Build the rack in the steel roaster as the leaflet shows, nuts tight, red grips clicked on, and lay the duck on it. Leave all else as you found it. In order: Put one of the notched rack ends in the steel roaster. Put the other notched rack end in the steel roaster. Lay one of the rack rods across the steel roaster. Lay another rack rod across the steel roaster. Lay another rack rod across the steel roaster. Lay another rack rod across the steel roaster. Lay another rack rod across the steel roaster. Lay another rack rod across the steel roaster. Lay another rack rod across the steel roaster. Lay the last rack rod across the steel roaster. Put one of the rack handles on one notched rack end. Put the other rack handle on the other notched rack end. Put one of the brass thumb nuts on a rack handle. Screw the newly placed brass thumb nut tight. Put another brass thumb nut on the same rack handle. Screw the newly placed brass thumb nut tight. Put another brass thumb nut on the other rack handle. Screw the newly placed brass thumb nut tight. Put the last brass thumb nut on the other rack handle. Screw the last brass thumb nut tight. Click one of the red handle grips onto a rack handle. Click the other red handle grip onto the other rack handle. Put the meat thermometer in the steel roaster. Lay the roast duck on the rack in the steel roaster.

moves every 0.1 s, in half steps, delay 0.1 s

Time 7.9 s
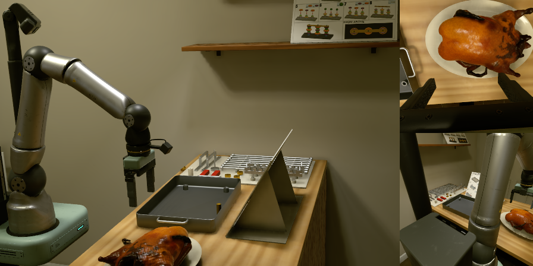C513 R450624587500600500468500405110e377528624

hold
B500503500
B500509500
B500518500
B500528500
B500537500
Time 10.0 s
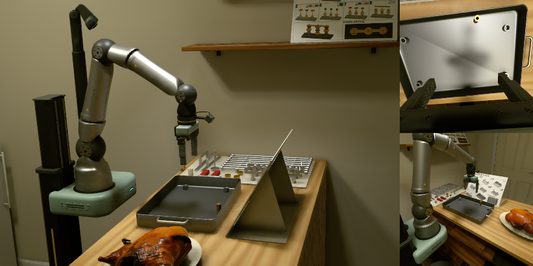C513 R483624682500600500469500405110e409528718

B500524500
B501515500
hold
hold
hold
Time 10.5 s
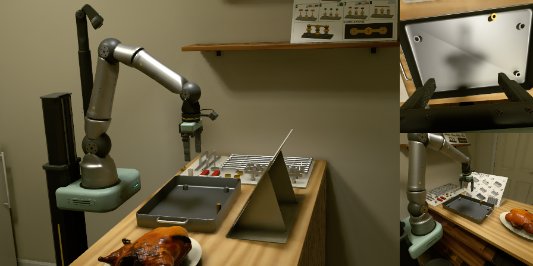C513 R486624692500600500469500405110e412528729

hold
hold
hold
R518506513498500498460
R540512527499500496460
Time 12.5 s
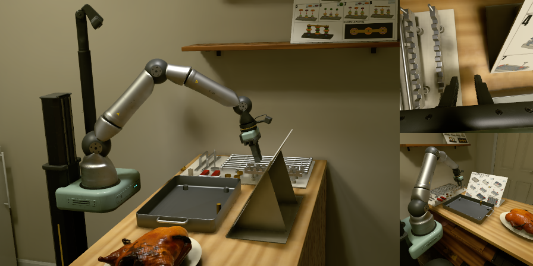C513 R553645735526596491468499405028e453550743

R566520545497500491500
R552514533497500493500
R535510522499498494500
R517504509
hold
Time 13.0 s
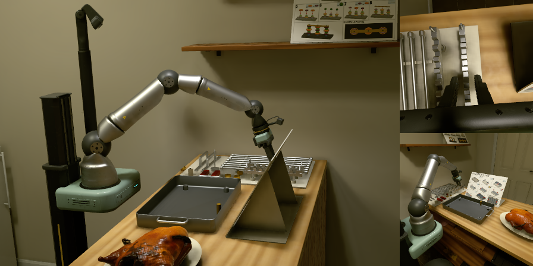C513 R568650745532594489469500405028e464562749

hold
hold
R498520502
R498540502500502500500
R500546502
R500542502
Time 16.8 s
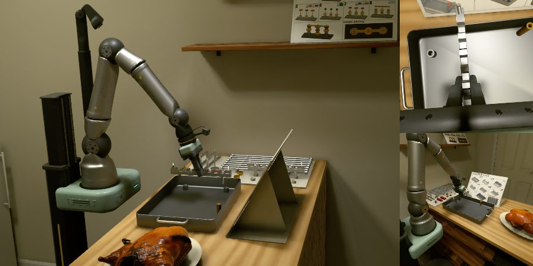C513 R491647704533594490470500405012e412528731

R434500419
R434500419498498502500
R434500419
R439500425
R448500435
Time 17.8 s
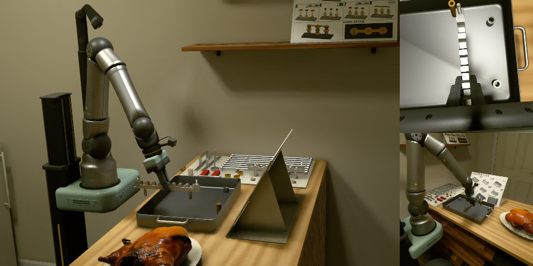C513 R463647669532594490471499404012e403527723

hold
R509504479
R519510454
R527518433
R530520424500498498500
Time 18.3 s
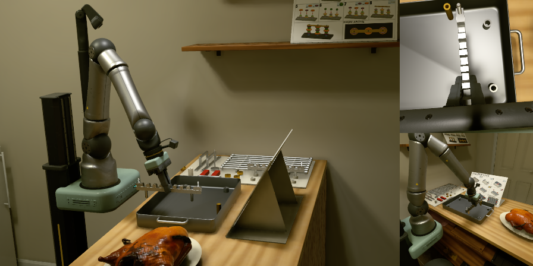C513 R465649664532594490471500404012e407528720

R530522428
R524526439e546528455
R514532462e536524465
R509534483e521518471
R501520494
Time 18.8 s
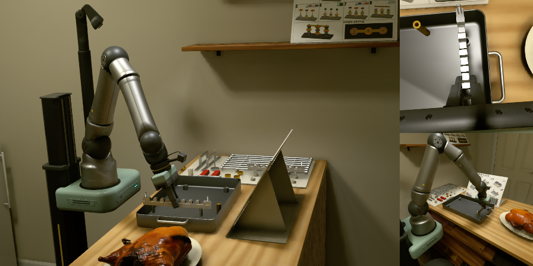C513 R472656647533594491472500404012e420535706

R500506498
hold
hold
hold
R500502502
R500508502
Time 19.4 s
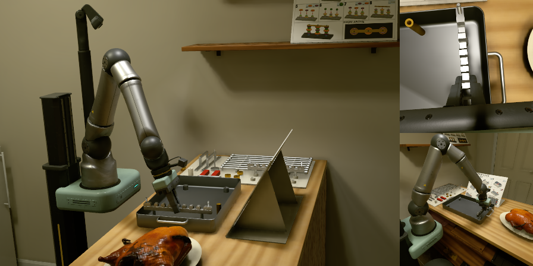C513 R472659646533594490472500404012e421536703

R500510500
R500510500
R500510500
R500510500
R500510500
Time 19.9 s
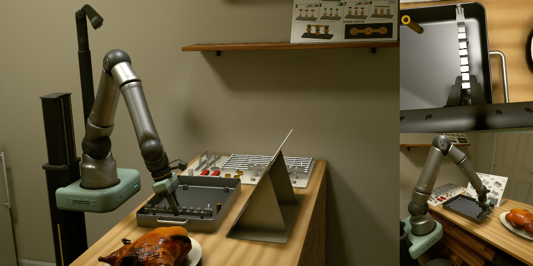C513 R472662647533594490472500404012e421537702

R500510500
R500510500
R500508500
R500508500
R500500500
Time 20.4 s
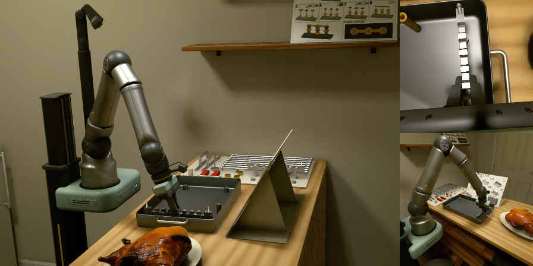C513 R472664647533594490472500404012e422538700

hold
hold
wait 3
R500500500500500500514
hold
hold
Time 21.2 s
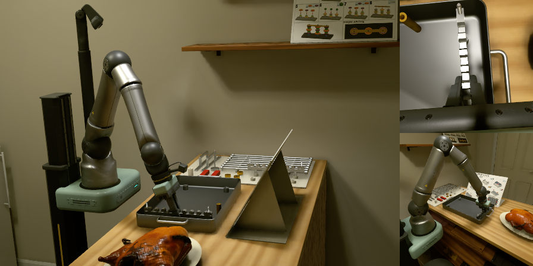C513 R472664646533594490472500404025e422538700

hold
hold
R500480500
R500454500
R505430505
R512416512500500500503
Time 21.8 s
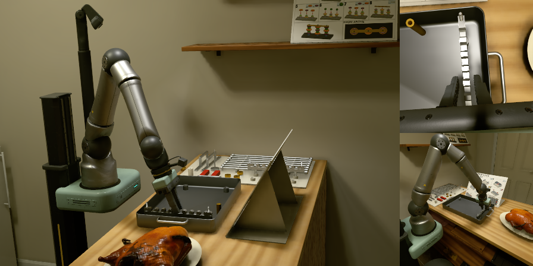C513 R472659647533594490472500404026e420536703

R531432535
R553464561499500496500
R567488574499502494500
R569498576499502494500
R569504576499500496500
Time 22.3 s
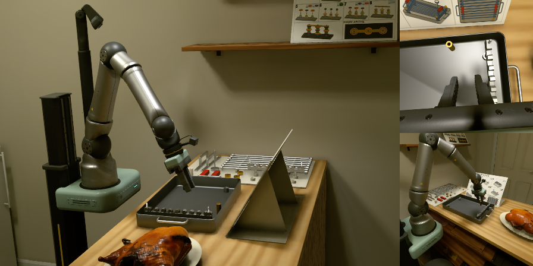C513 R485645661536593489471500404029e416531716

R569504576499500496500
R569504578499500494500
R569504578499500494500
R569504576499500494500
R569502576499500494500
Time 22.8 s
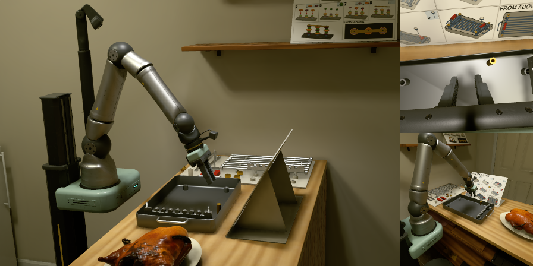C513 R504646682540591488471500404029e422532724

R569502576497500495500
R569504578497500495500
R569504578499500494500
R567502575499502494500
R569502576499502494500
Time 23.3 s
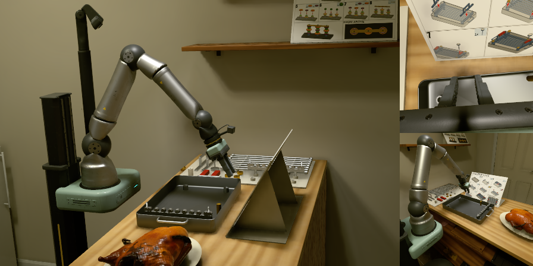C513 R523647703545588486470500405029e432535735

R569504578499500494500e539526561
R569504576499500494500
R569502578499500494500
R567502575499500496500
R567504575497500495500
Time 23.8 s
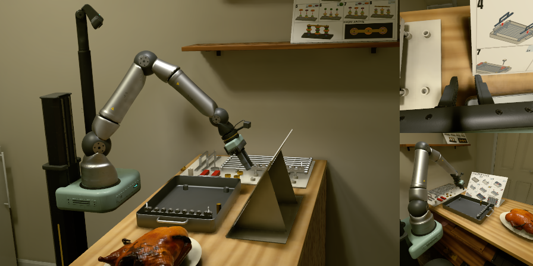C513 R543648725549586484469500405029e442543752

R569504576497500493500
R569502576499500494500
R569502576499502494500
R567504575499500494500
R560504568499500496500
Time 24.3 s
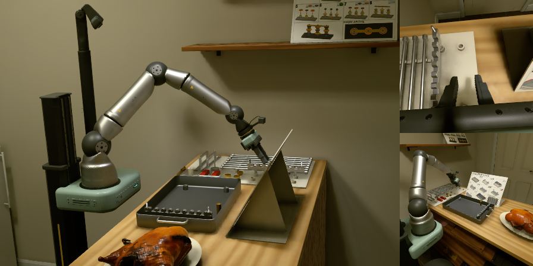C513 R562649746553583482469500405029e451555768

R550502555499500496500
R537502544499500496500
R524500526
R512500512
R505500505
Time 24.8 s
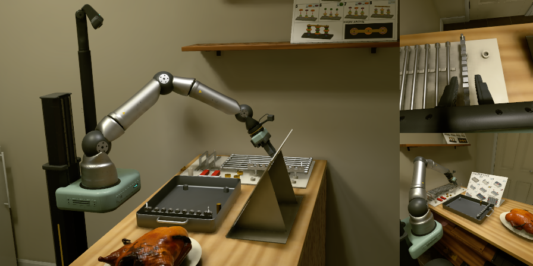C513 R572649758555581481468500405029e457566776

hold
R500500500
hold
R500516500
R500536500
R500544500
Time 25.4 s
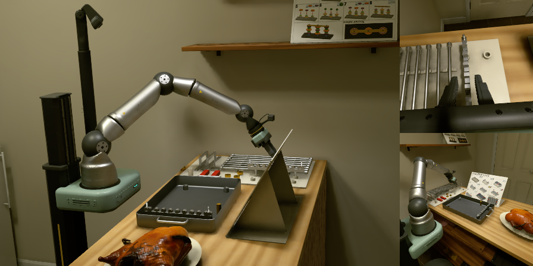C513 R573650759555581481468500405029e457567776

R498540500500500498500
R500538500
R500534500
R500520500
R500506500
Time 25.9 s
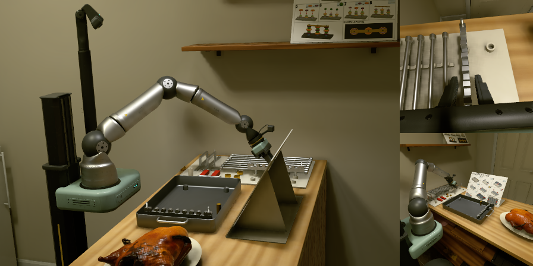C513 R573662759556581481468500405029e460572777

hold
R500500500500500500471
hold
hold
hold
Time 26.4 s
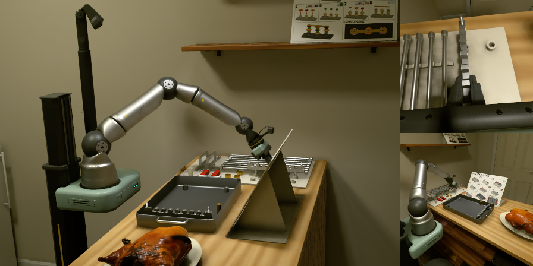C513 R573662759556581481468500405011e460572778

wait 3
Re504494486
Re506486473
Re507484467
Re507486467
R500500500e508488465
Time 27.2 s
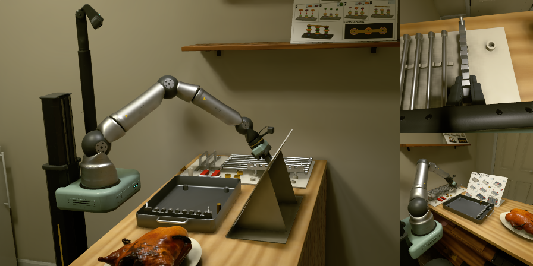C513 R573662759556581481468500405012e461570773

Re508488465
Re508490465
Re508492465
Re508492463
Re510494461
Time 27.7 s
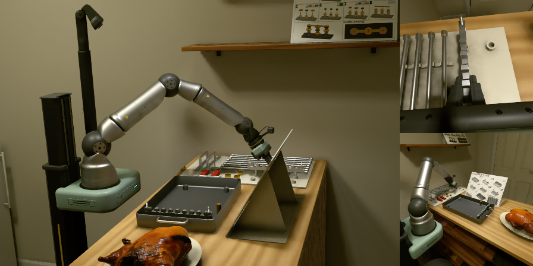C513 R573662759556581481468500405012e463567764

Re511496459
Re511498455
Re512500453
R500486498e504494460
R498458500e492480472
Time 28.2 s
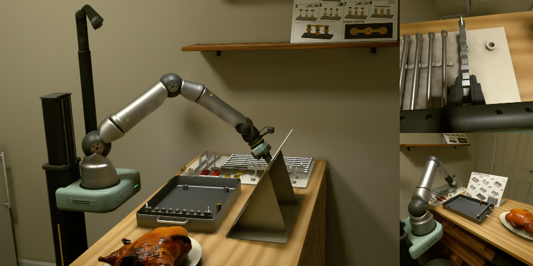C513 R573662759556581481468500405012e466566752

R480442499e474460484
R446444495
R416460493
R398480492
R392494489500498502500
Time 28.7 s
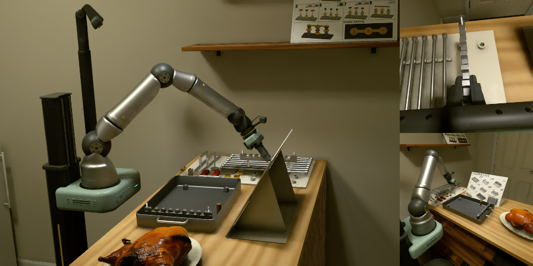C513 R562650758557580482469500405012e456553748

R392496489
R390496489
R390496491498500500500
R390496491e424460506
R390498491
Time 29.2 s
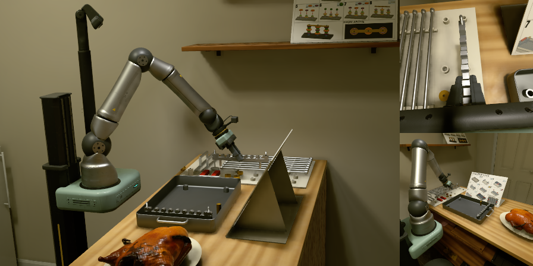C513 R532648755557580482470500405012e435538753

R393498487500500502500
R392496491
R394496489500498500500
R402498490
R420498493
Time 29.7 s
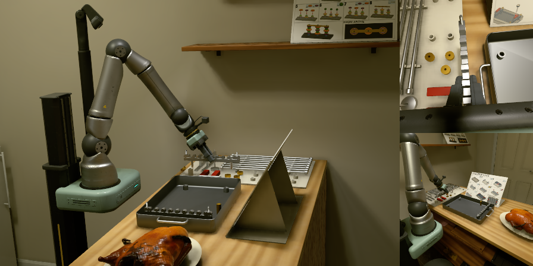C513 R505647753557580482471500404012e414529748

R442500495
R466500497
R486500498
hold
hold
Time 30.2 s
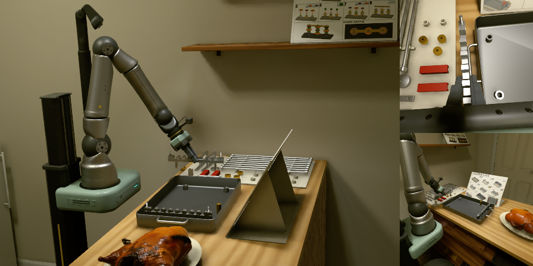C513 R488647751557580483471500404012e404527743

R509504479
R519510454
R527516433
R530520424
R528524425
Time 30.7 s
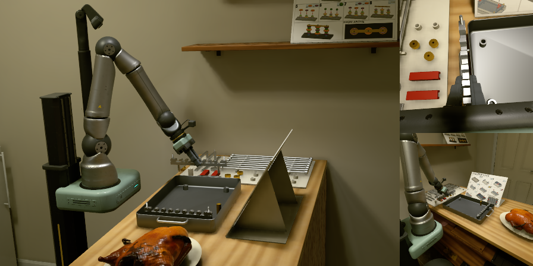C513 R492649742557580483471500404012e408527743

R524528437
R514532462
R507534483500500500500
R503520494
hold
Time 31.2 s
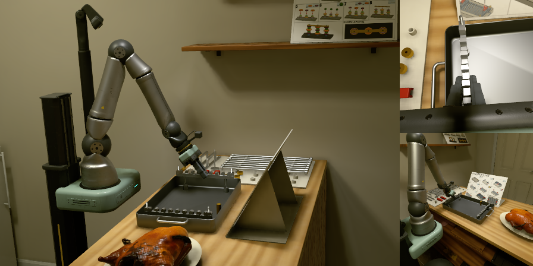C513 R498658728557581483471500404012e421531740

hold
R500500500
R500500500
R500502500e504500490
R500506500e508502487
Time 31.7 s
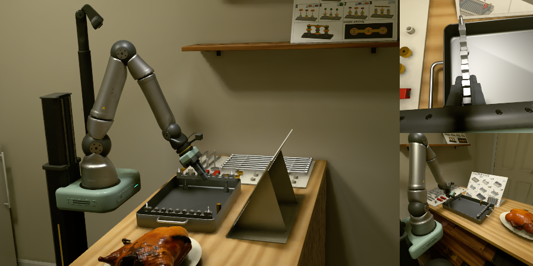C513 R498658728557581483471500404012e422531740

R500508500e509504491
R498510502e511504492
R498510500e511504492
R500510500e511506492
R500510500e511506492
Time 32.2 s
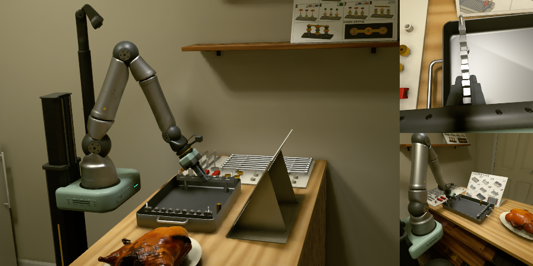C513 R498661728557581483471500404012e425532737

R500510500e514506490
R500510500e512506490
R500510500e512506490
R500508500
hold
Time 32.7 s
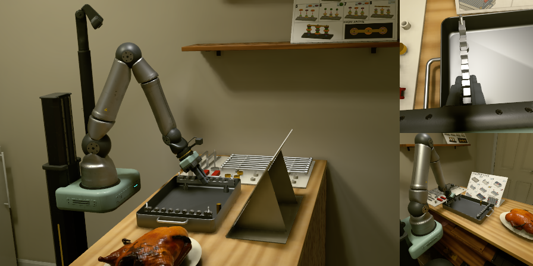C513 R498663728557581483471500404012e428533734

R500500500
hold
hold
hold
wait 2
R500500500500500500514
